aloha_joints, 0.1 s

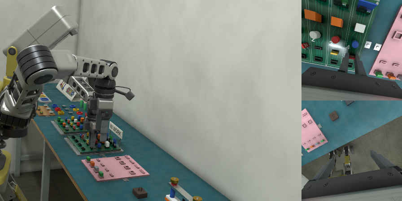R joints -14 131 34 123 -49 81 -133, 321 -243 284, 0 0 -100, 0 -100 0, 110. L joints 101 61 -120 121 -96 70 -107, 363 255 44, 0 0 -100, 24 -97 0, 18. Torso joints 380. Base. Camera 133 -1406 695, 28 93 -24, 96 -26 12
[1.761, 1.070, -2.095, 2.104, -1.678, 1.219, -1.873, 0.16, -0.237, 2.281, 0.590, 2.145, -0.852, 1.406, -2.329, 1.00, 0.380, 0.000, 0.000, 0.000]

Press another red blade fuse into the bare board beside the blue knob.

[1.728, 1.060, -2.107, 2.084, -1.697, 1.192, -1.877, 0.00, -0.244, 2.288, 0.593, 2.138, -0.850, 1.404, -2.331, 1.00, 0.379, 0.000, 0.000, 0.000]
